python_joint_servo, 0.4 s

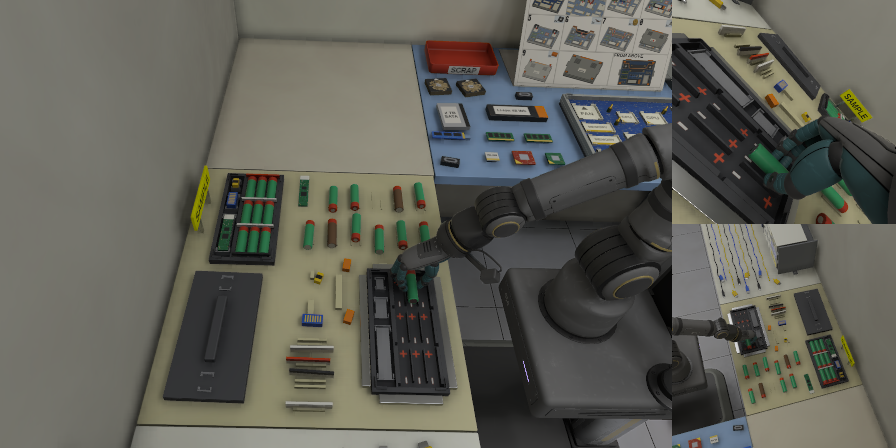R joints -10 -17 -10 140 -9 19 8, 401 5 831, 0 0 -100, 100 -2 0, 14, tips 13 26 105, 20 52 106, 6 52 106. Torso joints 382. Base. Camera 566 480 1558, -3 -64 -76, -100 0 4
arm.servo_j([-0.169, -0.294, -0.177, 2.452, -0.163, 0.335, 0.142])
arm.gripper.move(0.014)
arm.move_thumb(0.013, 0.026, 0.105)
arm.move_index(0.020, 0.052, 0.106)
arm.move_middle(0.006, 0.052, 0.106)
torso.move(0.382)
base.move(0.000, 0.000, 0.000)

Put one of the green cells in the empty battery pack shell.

arm.servo_j([-0.167, -0.283, -0.175, 2.459, -0.164, 0.319, 0.145])
arm.gripper.move(0.000)
arm.move_thumb(0.014, 0.035, 0.102)
arm.move_index(0.019, 0.047, 0.104)
arm.move_middle(0.005, 0.048, 0.104)
base.move(0.000, 0.000, 0.001)
